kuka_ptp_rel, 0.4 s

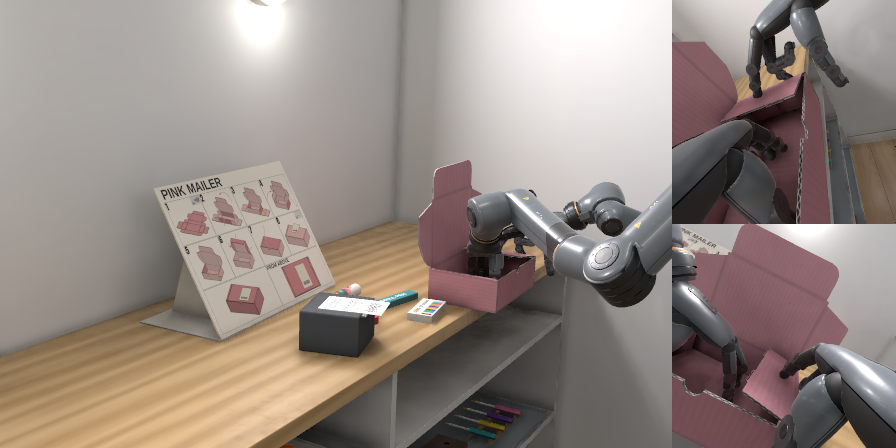R joints -7 4 -32 117 -22 -53 40, 532 -65 921, 36 22 -91, 93 -6 36, 82, tips 19 -31 113, 28 95 126, 6 41 64, -13 49 116. L joints 27 32 -36 101 57 -66 -17, 549 59 869, -6 -4 -100, -48 88 -1, 90, tips 17 6 124, 28 -100 125, 6 -101 124, -17 -100 121. Torso joints 702. Base. Camera -72 1748 1406, 50 -84 -22, -86 -52 2

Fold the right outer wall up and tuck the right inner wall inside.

R: PTP_REL {A1 11.68, A2 3.70, A3 -4.76, A4 -4.53, A5 1.67, A6 -19.78, A7 3.27}
R: GRIP(83.3)
R: SET_index({index_x 1.7, index_y 8.9, index_z -2.5})
R: SET_ring({ring_x -0.3, ring_y -1.1, ring_z 0.4})
L: PTP_REL {A1 0.02, A2 0.04, A3 0.05, A4 0.04, A5 0.06, A6 -0.05, A7 0.00}
L: GRIP(89.3)
